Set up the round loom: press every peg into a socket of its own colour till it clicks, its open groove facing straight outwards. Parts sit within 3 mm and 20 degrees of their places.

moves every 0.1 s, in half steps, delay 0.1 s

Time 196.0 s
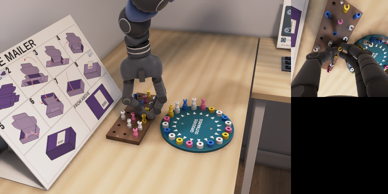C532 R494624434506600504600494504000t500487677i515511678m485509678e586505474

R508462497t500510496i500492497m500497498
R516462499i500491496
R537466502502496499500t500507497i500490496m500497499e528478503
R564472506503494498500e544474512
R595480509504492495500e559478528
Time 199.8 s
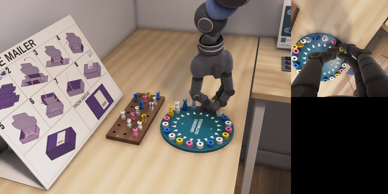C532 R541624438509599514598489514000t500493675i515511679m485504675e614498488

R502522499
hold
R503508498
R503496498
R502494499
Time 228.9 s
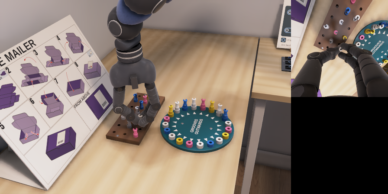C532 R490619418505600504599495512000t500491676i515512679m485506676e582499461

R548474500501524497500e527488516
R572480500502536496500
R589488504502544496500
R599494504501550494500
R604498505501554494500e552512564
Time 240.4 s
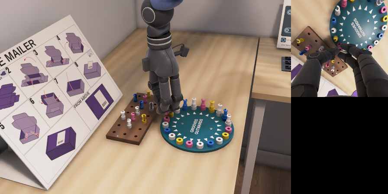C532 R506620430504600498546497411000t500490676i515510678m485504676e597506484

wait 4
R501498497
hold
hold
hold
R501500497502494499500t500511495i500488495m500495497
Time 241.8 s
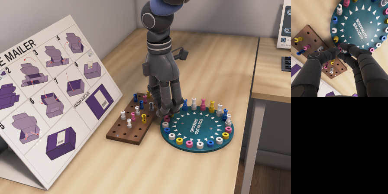C532 R506622430504600500550498413000t500491675i515510678m485502675e596506483

R501510497
R501518497
R502524499
R502526499
R503520498t500516492i500485494
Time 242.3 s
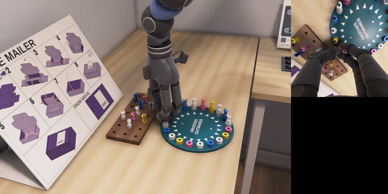C532 R506625430504600501550499413000t500492675i515509677m485502675e594507484

hold
R502508499
R502498499e502498499
R501496497
R502494496
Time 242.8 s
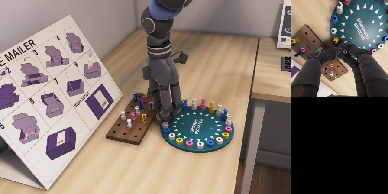C532 R506624430504600500550498413000t500492675i515510678m485502675e594507483

hold
hold
R501496497500500500500
hold
hold
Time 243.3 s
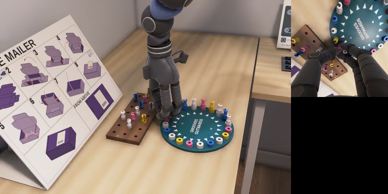C532 R506624430504600500550498413000t500492675i515510678m485502675e595507483

Rt500508496i500492497m500496498
Rt500499500i500499500m500499500
Rt500499500i500501500m500502500
Rt500498500i500503500m500503500
Rt500497500i500504500m500504500
R502498499t500492500i500508499m500511501
Rt500487501i500509500m500514502
Rt500491501i500506500m500512502
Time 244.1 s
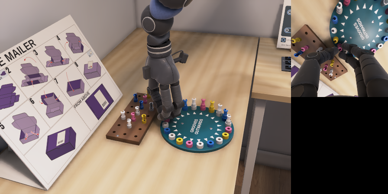C532 R506624430504600500550498413007t500484676i515517678m485510676e595507483

Rm500508501
Rm500504501
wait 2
R501496497
R501494497
R501486497
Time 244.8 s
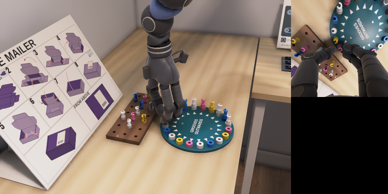C532 R506624430504600500550498413021t500477677i515521678m485520678e595507483

R502478499
R502470499500498500500
R501468497500496500500
R497470499500488500500
R495476503500476500500
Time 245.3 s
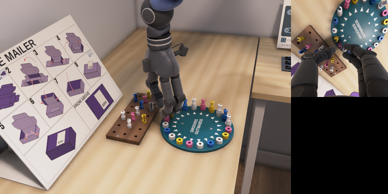C532 R506619430504600500551498414021t500477677i515521678m485520678e597504483

R494484506499462498500e501484483
R491492508499446498500e498482479
R488496511500436500500e497484481
R489498512500432500500e497486481
R488498515499428498500e494490484
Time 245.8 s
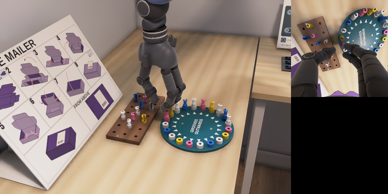C532 R504615432505600501581497441021t500477677i515521678m485520678e597499478

R487496513499428498500e489510502
R488496515500428500500e489510502
R491500516500430500500
R490496514502432499500e493502497
R490496514502432499500e489512505
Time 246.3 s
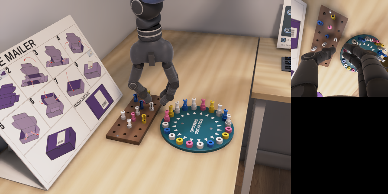C532 R501615437504600503600496505021t500477677i515521678m485520678e597498476

R492500513502442499500
R495502511500456500500
R496508505500470500500
R499518503500482500500
R500520500
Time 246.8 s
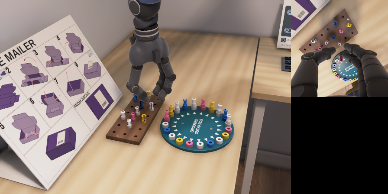C532 R498616441503600506586495551021t500477677i515521678m485520678e596499476

R500510500
R501502497
hold
hold
hold
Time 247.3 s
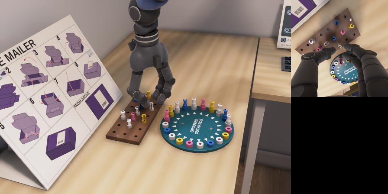C532 R498620441503600506584495553021t500477677i515521678m485520678e595500476

R502506499t500505500i500495500m500495500
R501516497e487526516
R501520497t500505500i500495500m500495500e482534524
R502520499t500505500i500494500m500495500e484532523
R502512499t500505500i500495500m500495500e490522514
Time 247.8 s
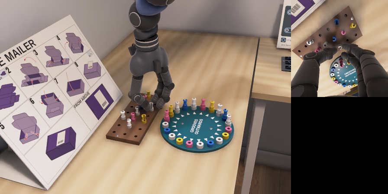C532 R498624441503600506584495553011t500483677i515516678m485516678e593504479

R502506496t500505500i500494500m500495500e492514506
Rt500505500i500494500m500495500
R501496497t500505500i500495500m500495500
R501494497t500502499i500498498m500499499
R501488497t500504497i500495497m500498498
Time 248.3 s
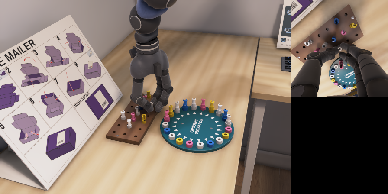C532 R498625441503600506584495553000t500488677i515511679m485508678e592506481

R501476497t500506496i500493496m500497498
R502466499
R502462496502502499500i500493497
R501464494502506499500
R502466489500520500500e504484485
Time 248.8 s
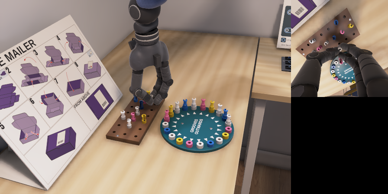C532 R498618441503600506585494552000t500490675i515511678m485506676e594503479

R506472484500534500500e503484483
R509480475502550499500e493498490
R510490467502564499500e486510500
R511496466502572499500
R513498465502574499500e484516506
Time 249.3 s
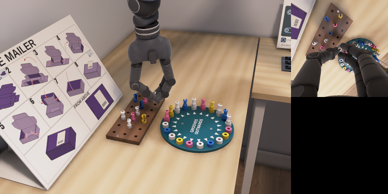C532 R500613435505600504599494511000t500490675i515511678m485506676e594501476

R513498465502576499500e488510501
R513496465502578499500e496498493
R514498467501576497500e501494494
R513498472499568498500e500506507
R509500477500556500500
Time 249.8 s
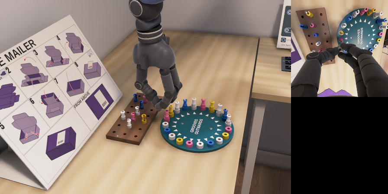C532 R504613426509600500582493443000t500490675i515511678m485506676e592501476

R508506483500542500500
R507518488499524498500
R503528493499512498500
R501528497
R501520497
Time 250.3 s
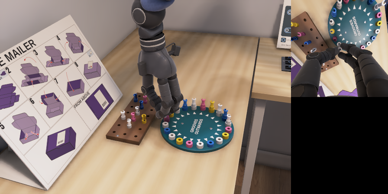C532 R505618423509600498563492423000t500490675i515511678m485506676e591506480

R503512498
R502506499
hold
R501498497
hold
hold
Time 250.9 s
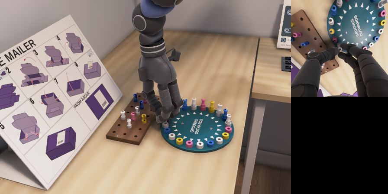C532 R505621423509600497563492423000t500490675i515511678m485506676e589508481

hold
Rt500504499i500492497
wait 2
Ri500493497
Rt500502500i500495498m500502501
Rt500501500
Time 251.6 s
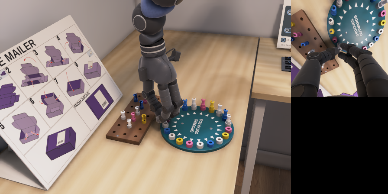C532 R505621423509600497563492423000t500489676i515510678m485505676e589508481

hold
hold
R505500497499498510500t500505498i500494498m500499500
R507502496498494516500t500507497i500492497m500497499
R506502498498494511500t500508496i500491496m500496498
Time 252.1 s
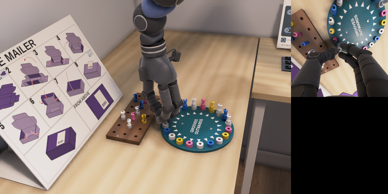C532 R505621423506600497564494423000t500489677i515510678m485507677e591509483

R501502497501498504500t500506497
R499502496m500498499e499500498
R502504496t500506498
R503510498i500491497
R502518499t500507497i500490496m500498499
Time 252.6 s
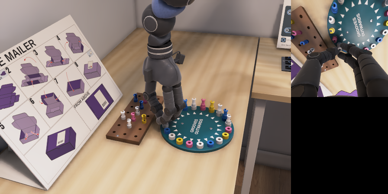C532 R505622423501600497566497425000t500490676i515510678m485504676e593509485

R502524499t500509497i500489496m500496499
R502530499t500510496i500487495m500495498
R502526499t500511495i500489496
R503518498t500508496i500491497m500498499
R503508498t500504499i500494499m500501501
